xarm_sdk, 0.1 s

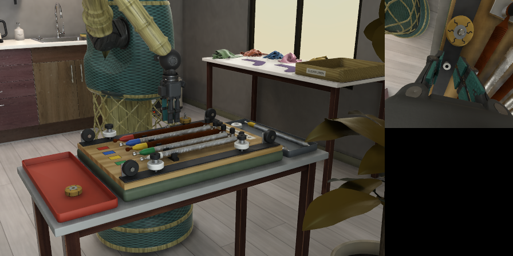R 553 -193 106, -1 -1 -100, 99 -11 -1, 33. Base. Camera 1875 -1136 556, -75 60 -29, 62 78 -1
arm.set_servo_cartesian([553.4, -192.5, 106.4, -179.6, 0.5, 83.8])
arm.set_gripper_position(250)
base.move(0.0, 0.0, 0.0)

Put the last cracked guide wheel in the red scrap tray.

arm.set_servo_cartesian([554.0, -187.6, 135.7, -179.6, 0.5, 83.7])
arm.set_gripper_position(485)
